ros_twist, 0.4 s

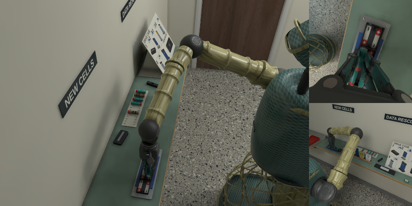R 676 295 904, 0 10 -99, 100 -3 -1, 17. Base. Camera 512 1038 1981, 13 -73 -67, -99 -16 -2

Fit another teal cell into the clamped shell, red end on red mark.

twist: {linear: {x: 0.000, y: -0.007, z: -0.024}, angular: {x: -0.03, y: -0.01, z: 0.00}}
gripper: {position: 0.008}
cmd_vel: {linear: {x: 0.000, y: 0.000}, angular: {z: 0.000}}
